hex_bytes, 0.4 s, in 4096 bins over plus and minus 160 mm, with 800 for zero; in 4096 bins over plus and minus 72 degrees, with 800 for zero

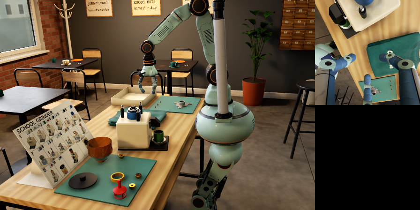R -58 474 1635, 1 100 0, -46 1 89, 62, tips 0 -39 147, 33 20 147, -34 20 146. Base. Camera 738, -1 33 94, 100 3 0

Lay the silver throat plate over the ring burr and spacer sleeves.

454AB89067F78067AA90E800800800800800800800800800800800800
